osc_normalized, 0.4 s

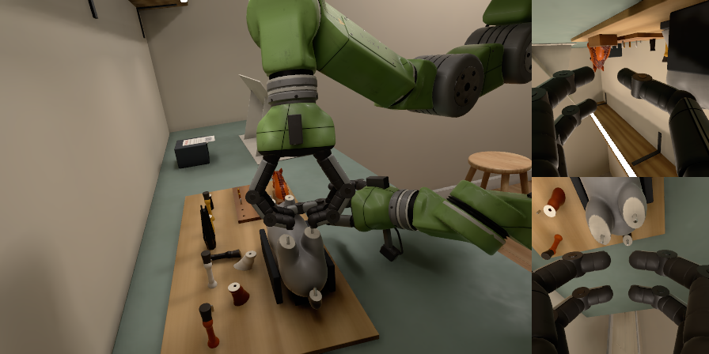R 609 -53 149, 11 25 -96, -93 37 -2, 15, tips 19 -15 131, 18 16 131, -18 15 130, -18 -15 130. L 494 -215 80, 37 -90 -22, 93 36 7, 21, tips 18 4 145, 18 -33 147, -18 -33 146, -18 106 125. Base. Camera 733 260 359, -24 -89 -38, -94 31 -12

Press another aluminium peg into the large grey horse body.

[-0.026, -0.578, 0.007, 0.008, -0.035, -0.756, 0.76, 0.000, 0.000, 0.000, 0.000, 0.000, 0.000, 0.000, 0.000, 0.000, 0.000, 0.000, 0.000, 0.000, 0.000, 0.000, 0.000, 0.000, 0.000, 0.66, 0.000, 0.000, 0.000, 0.000, 0.000, 0.000, 0.000, 0.000, 0.000, 0.000, 0.000, 0.000, 0.000, 0.000, 0.000]
